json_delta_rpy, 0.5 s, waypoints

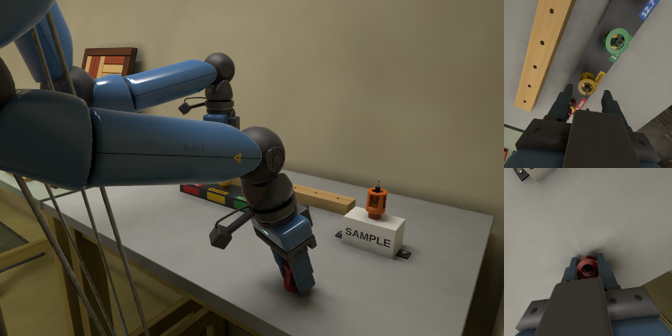R 266 -272 870, 32 -13 -94, -38 -92 0, 35. L 463 70 953, 0 0 -100, -94 -34 0, 56. Base. Camera -167 -515 1203, 76 58 -30, 61 -79 0

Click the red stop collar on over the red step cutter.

{"right": {"position": {"x": 10.1, "y": 20.2, "z": 20.4}, "rotation": {"roll": -0.8, "pitch": 2.0, "yaw": 5.7}, "grip": 0.00}, "left": {"position": {"x": -70.9, "y": 79.9, "z": 18.8}, "rotation": {"roll": -0.1, "pitch": -0.1, "yaw": 26.6}, "grip": 0.64}, "base": {"forward": 0.2, "left": -0.1, "turn_left": 0.0}}
